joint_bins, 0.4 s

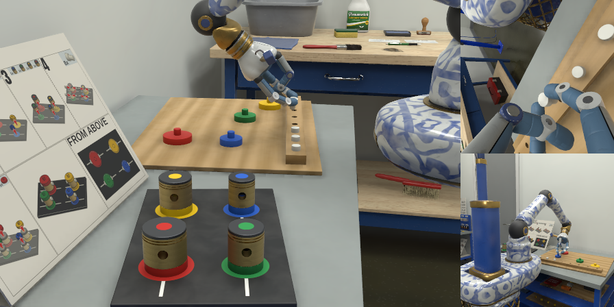R joints -3 49 -10 88 -8 89 -5, 400 -82 106, -73 -18 -66, 68 -5 -73, 27, tips 0 29 102, 15 10 147, -14 9 148. Torso joints 579. Base. Camera 314 1125 399, 18 -92 -34, -98 -19 0

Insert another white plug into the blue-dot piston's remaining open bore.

80 100 118 153 140 101 222 21 128 128 128 128 128 128 128 128 128 128 128 128 128
